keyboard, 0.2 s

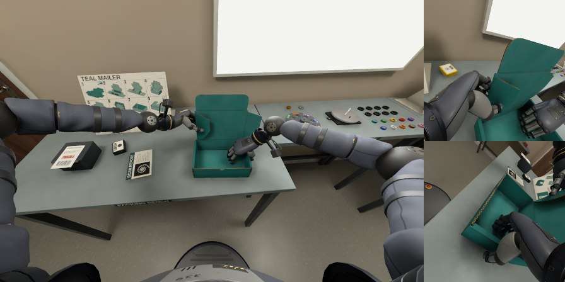R 134 541 366, 7 100 1, -100 7 -2, 61, tips 15 8 124, 22 85 125, 4 84 125, -12 86 121, -27 88 109. L -43 415 462, 81 58 -7, -8 0 -100, 25, tips 15 -25 124, 21 -65 125, 4 -65 124, -12 -63 121, -28 -65 109. Base. Head 0 48. Camera 1411, 0 74 67, 100 0 0

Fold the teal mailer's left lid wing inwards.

L> a2 f1 s2 i1 e1 j1 z20 thumb 1 8 0 index -1 -7 1 middle 0 -6 1 ring 0 -5 0 little 0 -6 0
